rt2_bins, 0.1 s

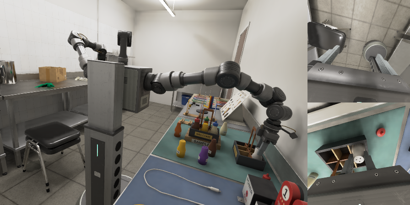R 10 -833 87, 0 13 -99, -100 -1 0, 31. L 416 477 237, 0 0 -100, 0 -100 0, 110. Base. Camera -811 -558 462, 90 33 -27, 37 -92 10

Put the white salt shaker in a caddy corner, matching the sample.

0 128 128 128 128 128 128 194 128 128 128 128 128 128 0 128 128 128
